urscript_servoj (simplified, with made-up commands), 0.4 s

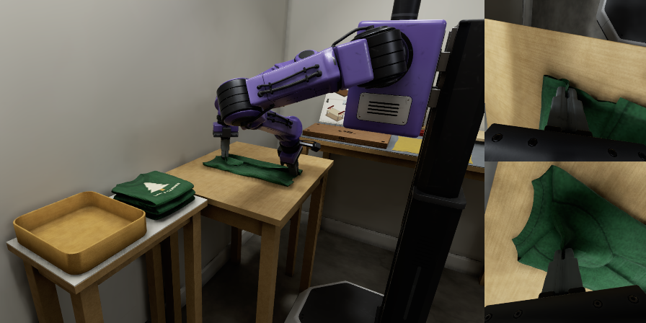R joints 87 1 58 48 89 75 73, 599 -32 771, 0 1 -100, -77 -64 -1, 3. L joints 70 23 69 110 -110 -48 110, 323 -83 743, 0 -50 -87, 0 87 -50, 4. Torso joints 734. Base. Camera -11 920 1149, 46 -82 -34, -87 -50 4
right: servoj([1.5114, 0.0125, 1.0097, 0.8410, 1.5572, 1.3130, 1.2771])
right: rq_move(247)
left: servoj([1.2245, 0.4045, 1.2086, 1.9245, -1.9116, -0.8394, 1.9203])
left: rq_move(245)
set_torso([0.734])
set_base([0.000, 0.000, 0.0000])

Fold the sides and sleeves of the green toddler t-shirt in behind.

right: servoj([1.4662, -0.0104, 1.0069, 0.7938, 1.5526, 1.2916, 1.3166])
right: rq_move(242)
left: servoj([1.2240, 0.4049, 1.2087, 1.9249, -1.9133, -0.8391, 1.9208])
left: rq_move(241)
